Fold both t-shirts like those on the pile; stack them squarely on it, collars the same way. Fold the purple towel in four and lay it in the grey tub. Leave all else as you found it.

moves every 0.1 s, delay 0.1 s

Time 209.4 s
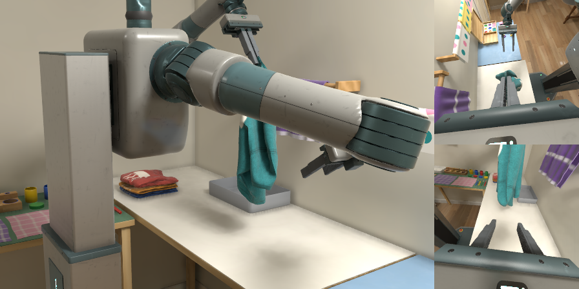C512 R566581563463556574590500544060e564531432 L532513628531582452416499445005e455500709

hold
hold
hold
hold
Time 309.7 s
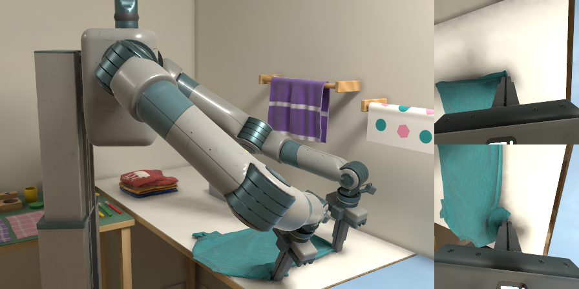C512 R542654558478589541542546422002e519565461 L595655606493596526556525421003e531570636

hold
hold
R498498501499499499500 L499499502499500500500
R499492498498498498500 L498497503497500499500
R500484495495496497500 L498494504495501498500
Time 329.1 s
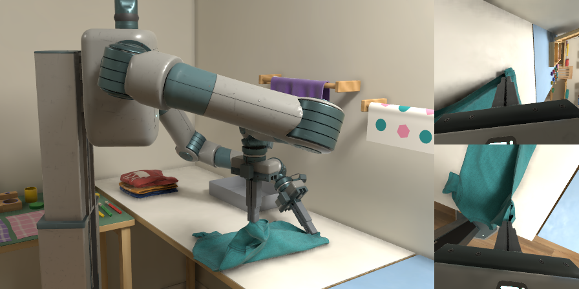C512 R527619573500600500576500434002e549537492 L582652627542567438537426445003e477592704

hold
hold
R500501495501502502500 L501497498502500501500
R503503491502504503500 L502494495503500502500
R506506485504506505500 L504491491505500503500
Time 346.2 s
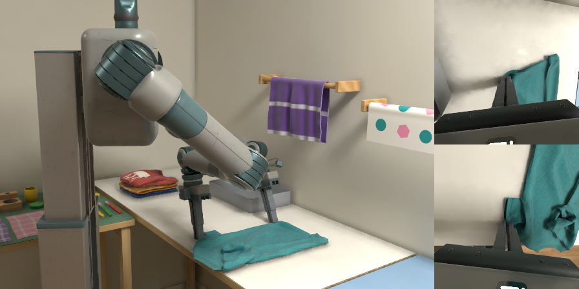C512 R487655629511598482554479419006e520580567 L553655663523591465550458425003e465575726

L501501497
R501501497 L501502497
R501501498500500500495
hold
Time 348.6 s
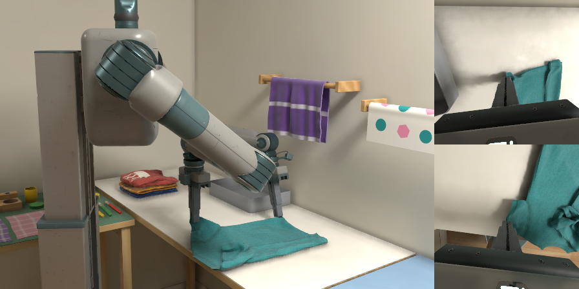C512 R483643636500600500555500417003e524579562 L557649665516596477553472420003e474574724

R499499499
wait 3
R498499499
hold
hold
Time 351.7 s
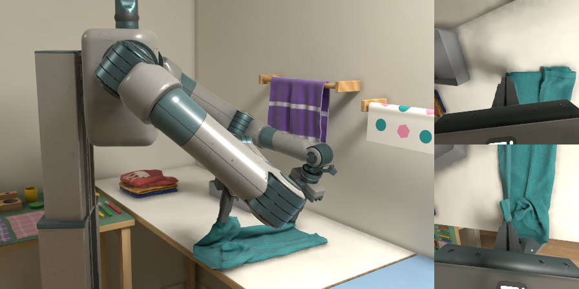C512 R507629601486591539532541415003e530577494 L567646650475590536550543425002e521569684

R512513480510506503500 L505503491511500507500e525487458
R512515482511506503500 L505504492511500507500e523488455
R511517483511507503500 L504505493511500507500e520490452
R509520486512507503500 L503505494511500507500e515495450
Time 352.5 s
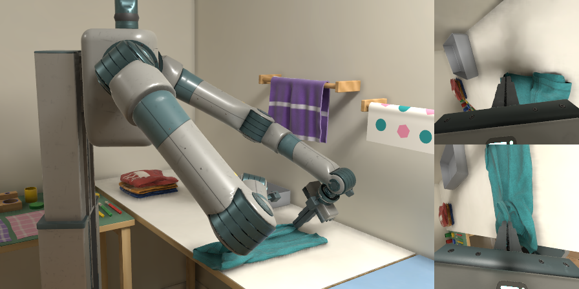C512 R514641590486577562517564425003e511578466 L570650645461573557540569440002e534564654

hold
hold
hold
hold
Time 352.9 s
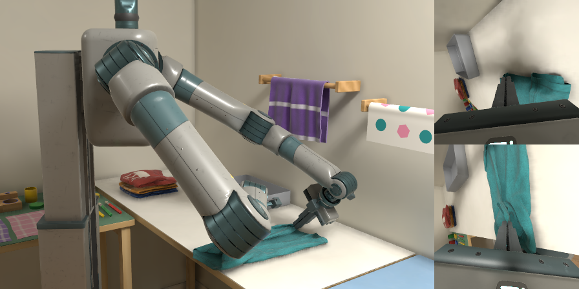C512 R514643590487575565515566426003e509579464 L570650645461571559539571441002e534565650

hold
R499499501 L498499501
R499499502 L498499502
hold
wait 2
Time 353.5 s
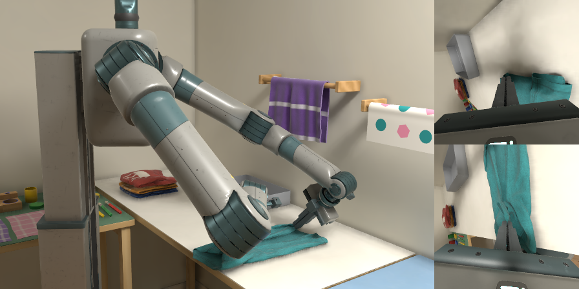C512 R514643590487575564515566426003e509579464 L570650646461571559539571441002e534565650

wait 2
R499502501 L500500499
R499504500 L501501497501500500500
R499506500 L502501495
R500506499 L502501495502500501500
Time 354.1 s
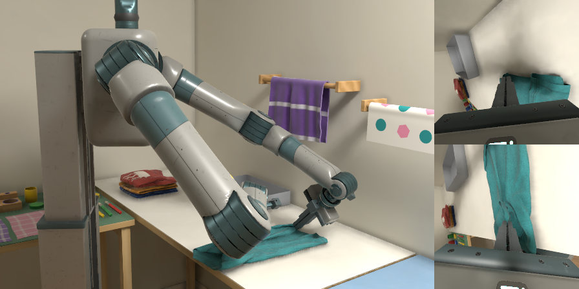C512 R514644590487575564515566426003e509580464 L571651645461570559539571441002e534565649

L502500497
hold
hold
hold
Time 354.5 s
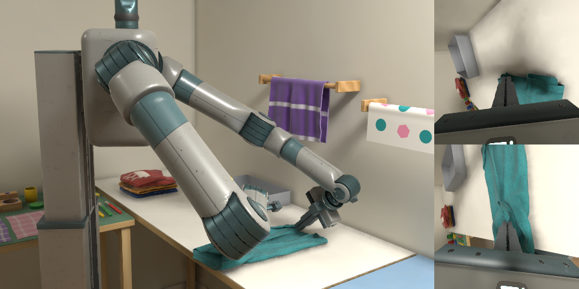C512 R514645590487575565515566426003e508580464 L571651644460569560538572442002e534565643

hold
R499498501500500500510 L499498500500500499507
R499497501500500500512 L499498500500500499513
L499497500
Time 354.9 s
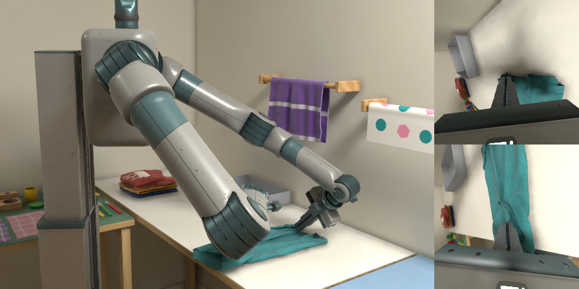C512 R514645590487575564515566426015e508580464 L572651644460569560539572442016e534565644

R499497500500500500507 L499497500499500500507
R500497500 L499497500
R500497500 L499497500
hold
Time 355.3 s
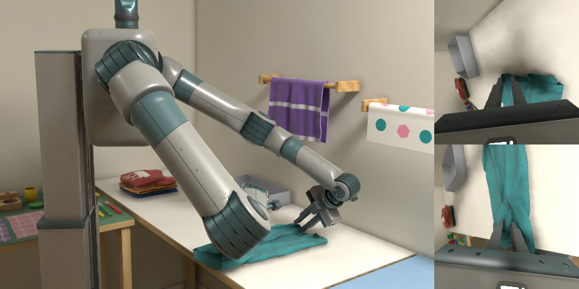C512 R514644590487575565515566426022e509580464 L572650644460570560539572442022e534565644

R499499500
R499499500
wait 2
R500496497 L500496497
R501493493499500499503 L503493493
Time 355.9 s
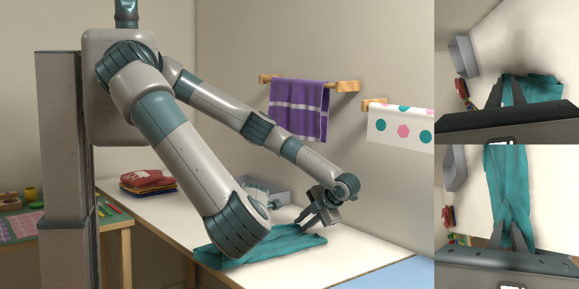C512 R515644590487575565515566426022e509579464 L572650644460570560539572442022e534565645

R503489487 L507489487
R504486483499499499500 L509487484500500499503
R505484482498496499500 L508485486499502499500
R507484484496493498503 L504484491497505498500
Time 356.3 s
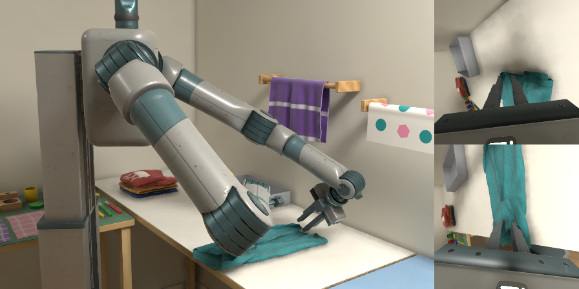C512 R516640585487576564516565426025e509576461 L575647639460570559539571442025e535563640

R507485487494490497500 L501484497494508498500
R507487489492487495500 L498485501491510497503e505486544
R507488490491486495500 L496486501490511497500e505480545
R507488489490485495500 L494486500490512497500e505476543
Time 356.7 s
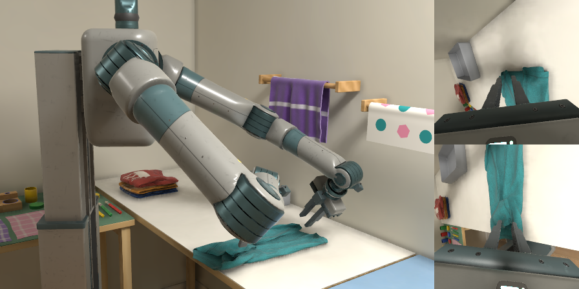C512 R519636580483581556528559424028e514570459 L576642637468575558535566433028e536560648

R507489490490485495500 L493486499490512497500
R507489490490485494503 L492486500490512497500
R507490492491485494500 L491487501489511497500
R507490494490485494500 L490487502489511497504
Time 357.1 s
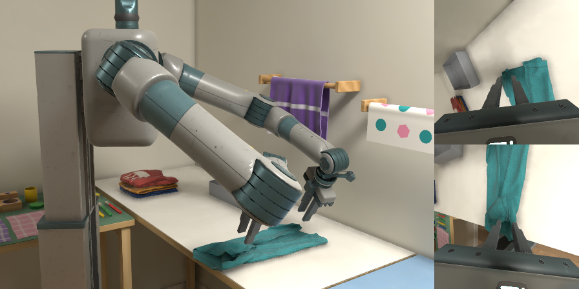C512 R522632576480588543545548424031e522563463 L574637637481583552526556421028e538553663

R507492495490485495500 L489488503489511497500
R508493497490485495500e526483525 L488489503490511497500
R508494498490486495500 L487489504490512497500
R507495500491486495503 L486490505490511497500
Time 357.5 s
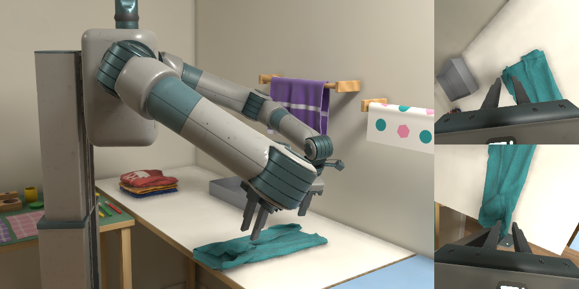C512 R524629574479593529561536429031e530558470 L570633638491590543517544412032e535550677

R506496500492488495500 L487492506492510498500
R505498501494490496500 L489494505494507499503
L493496503496504499500
hold
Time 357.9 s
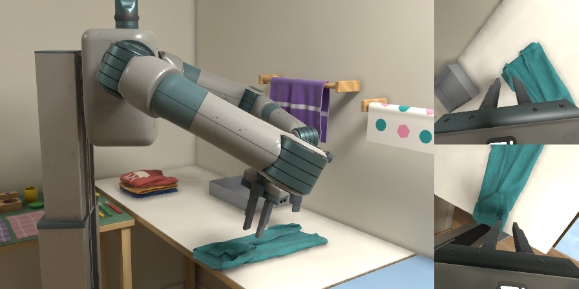C512 R527628575481597518572526436034e537554478 L566631639498594535507535407035e531548689

hold
L499499499
R499499500
hold
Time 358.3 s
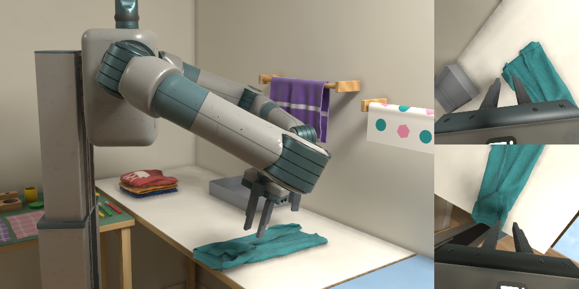C512 R527628574481597517573526437034e538554479 L566631640498594534507534406035e530547691

hold
hold
hold
L500499499
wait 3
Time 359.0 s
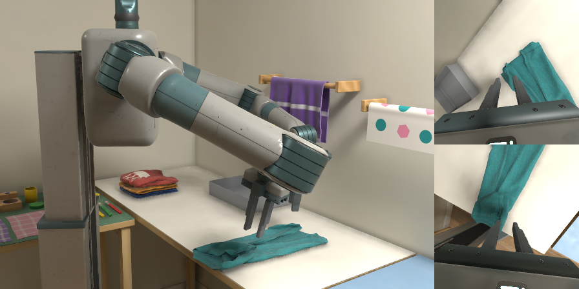C512 R527628575481597517573526437034e538554479 L566631640498594534507534406035e530547690

B500499501
B499495508
B496488521
L499499500 B493479536
B491470550
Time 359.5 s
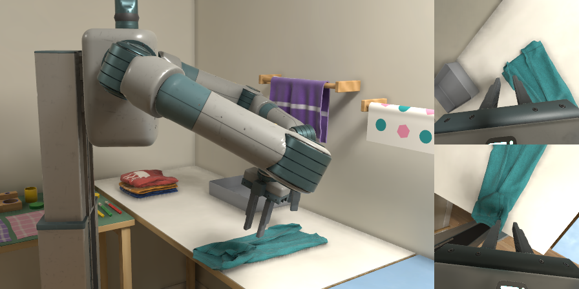C512 R527628575480597516575526439034e540554480 L564631641497594534509534406035e526547691

B490462561
B489457569
B488455574
B488454576
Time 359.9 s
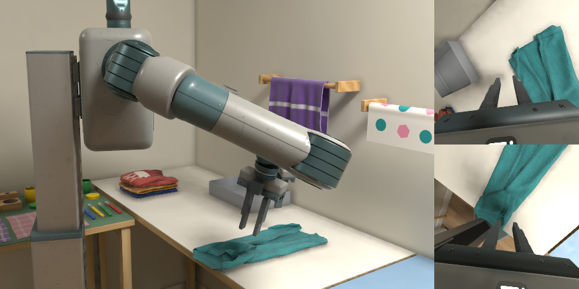C512 R524628577478597513584526452034e552554485 L550631648492594533525534409035e504547691

B489456574
B490459568
B490465559
B492472548
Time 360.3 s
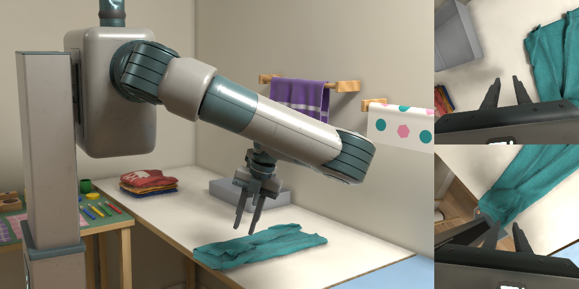C512 R520628578476597508592526470034e567554495 L530631654485594531543534416035e477547686

B494480534
B497489518
hold
hold
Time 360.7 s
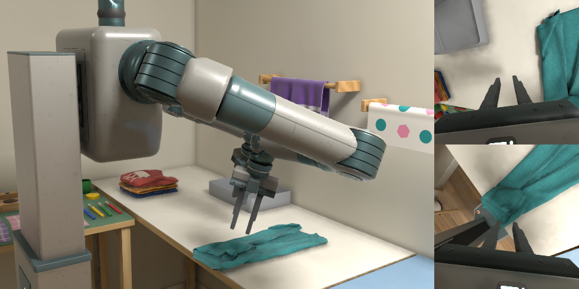C512 R518628579475597506595526480034e574554501 L520631655482594529552534421035e464547681

hold
hold
hold
hold
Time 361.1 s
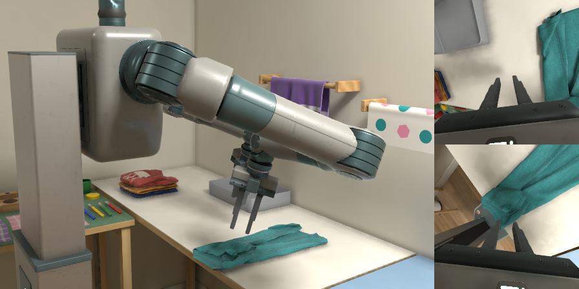C512 R518628579475597506595526480034e574554501 L520631655482594529552534421035e464547682

hold
hold
R500499500
R503499501501498499500 L502499498498504499500
R509499503501496498500 L505499496497508499500
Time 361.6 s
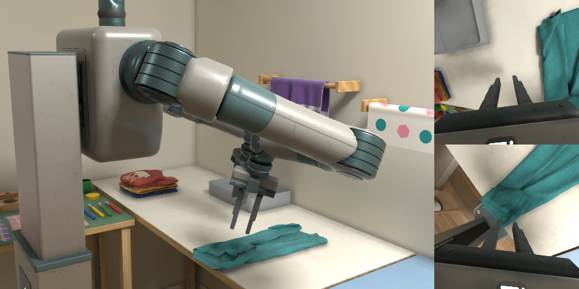C512 R518628579475597506595526480034e574554501 L520631655482594529552534421035e464547682

R516499506502494497500 L510499494494513498500
R521500509502492496500 L513499493492517498500
R524500510503491495500 L515499493491519497500
R526500512503490495500 L516499493491520497500
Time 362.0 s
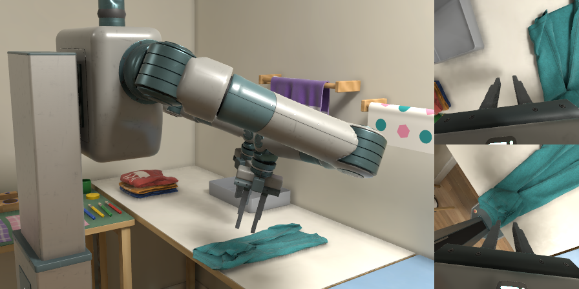C512 R523628581477597506596523487034e574552501 L524631653487596525541528413035e463547682

R527499513503490494500 L516499493491520497500
R527500514503490494500 L517499492490521497500
R527500514504490494500 L518499492490521496500
R528501515504490495500 L518499493490521496500
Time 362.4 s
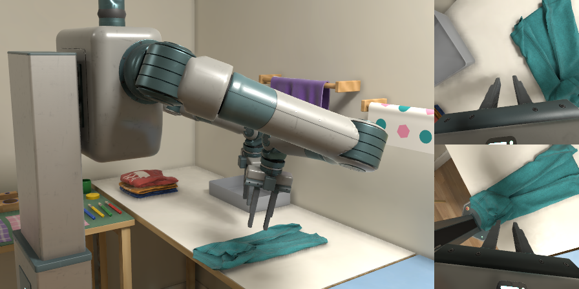C512 R532629585483598507598517499034e575549503 L530631651495599516519517403035e462546683

R528500516504490495500 L519499494491520496500
R528500516503490495500 L519499494491520497500e503497499
R528500517503491494500 L519499494491520497500
R528501518503490495500 L520499494491520497500
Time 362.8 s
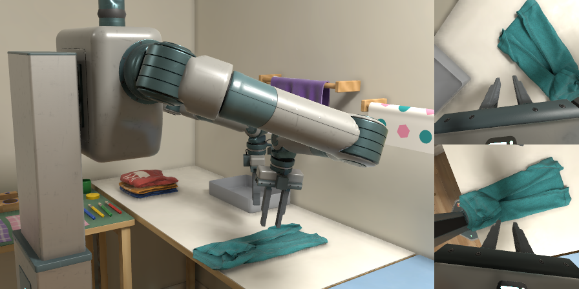C512 R542629591487599509599512512034e576547505 L536631649502600505495505400035e461545684

R529502519503490495500e501493512 L520500494492521497500
R529502519503490497500 L520500494493521497500
R530503520503490498500 L521501494495522496500
R530504522502489499500 L521503495497522496500
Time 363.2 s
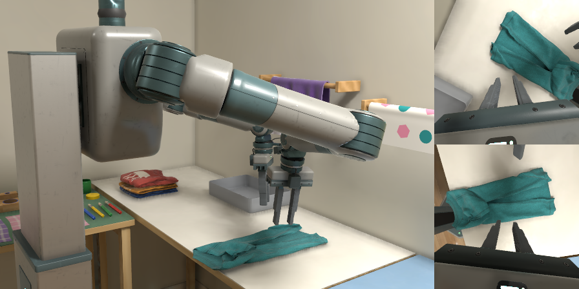C512 R552630598491599511597506524034e576545509 L543631647504600494470495405035e463545683

R531505523502489499500 L522505495499522496500
R531507524502489499500 L523506496499522496500
R531509525502489500500 L523508496499522496500
R531510526502489500500 L523509496499523496500
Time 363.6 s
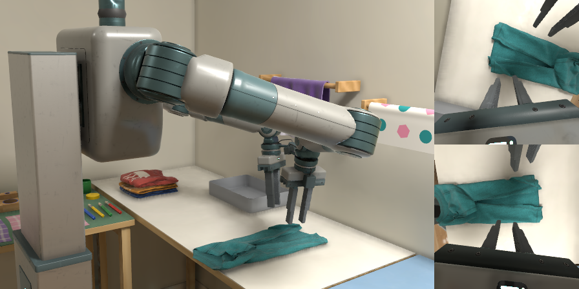C512 R563632606490599512593505537034e575545515 L551633646506599489445494416035e468546679

R532511527502489499500 L524510497499523496500
R531511527502489499500 L524509498499522496500
R527510523502491499500 L521508498499518497500
R520508518501493499500 L515506498499514497500
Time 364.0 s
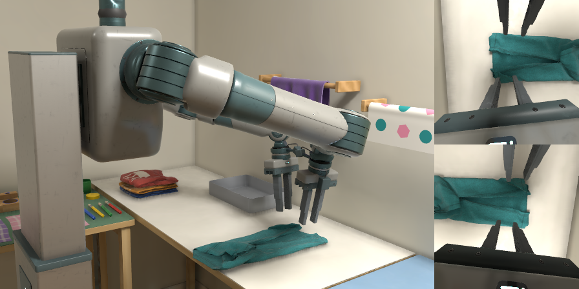C512 R575636615488599512587505550034e572547525 L560637645506599485424495435035e475549673

R511504510 L508503498500508498500
R504501504e496500511
Re499498504 L500499499e505498496
hold
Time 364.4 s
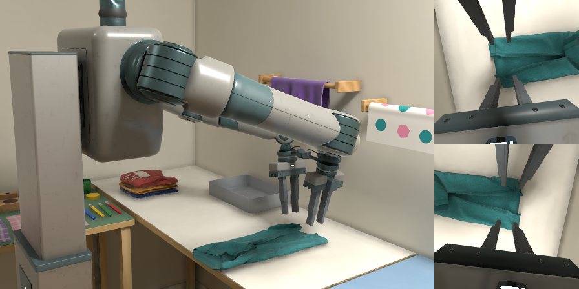C512 R580639620487598512583504555034e569548532 L564639644507598483417496445035e478550669

hold
L499499500
hold
hold
hold
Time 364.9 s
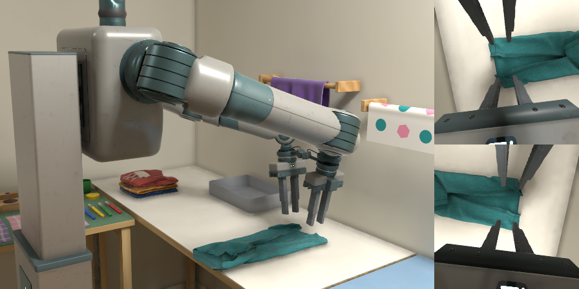C512 R580639620488598512583503555034e569547532 L564639644507598484417497445035e478549669

L499498500
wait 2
R499501499 L498501500
R499507499e498510503 L498507500e503509497
R499514499e499517503 L499514499e503517497
R499518499e499521503 L499518499e504521497
